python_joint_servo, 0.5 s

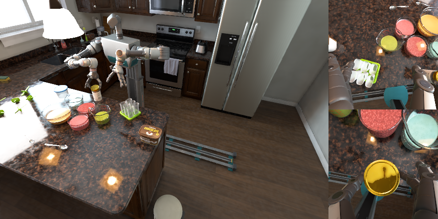R joints 66 23 -69 116 -123 99 -33, 459 -25 146, 30 14 -94, 42 -91 0, 78, tips 0 -52 145, 23 78 145, 0 43 147, -23 77 145. L joints -47 114 60 126 -97 72 -30, 499 301 312, 53 0 -85, 0 -100 0, 126, tips 0 76 145, 23 -101 130, 0 -74 147, -23 -101 130. Torso joints 817. Base. Camera 1339 1217 1005, -69 -36 -63, -49 87 4
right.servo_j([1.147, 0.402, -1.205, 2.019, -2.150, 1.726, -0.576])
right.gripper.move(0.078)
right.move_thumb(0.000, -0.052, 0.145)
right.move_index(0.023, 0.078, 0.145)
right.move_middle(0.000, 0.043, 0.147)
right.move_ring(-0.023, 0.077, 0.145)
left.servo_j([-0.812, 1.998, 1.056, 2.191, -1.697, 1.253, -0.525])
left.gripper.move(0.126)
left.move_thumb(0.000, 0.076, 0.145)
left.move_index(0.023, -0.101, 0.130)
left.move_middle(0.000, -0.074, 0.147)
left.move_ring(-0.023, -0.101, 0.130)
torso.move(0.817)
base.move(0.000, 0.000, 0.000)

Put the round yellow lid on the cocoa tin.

right.servo_j([1.127, 0.437, -1.227, 2.113, -2.259, 1.683, -0.532])
right.gripper.move(0.063)
right.move_thumb(0.000, -0.032, 0.144)
right.move_index(0.023, 0.079, 0.145)
right.move_middle(0.000, 0.013, 0.141)
right.move_ring(-0.023, 0.078, 0.145)
left.move_index(0.023, -0.103, 0.129)
left.move_ring(-0.023, -0.103, 0.129)
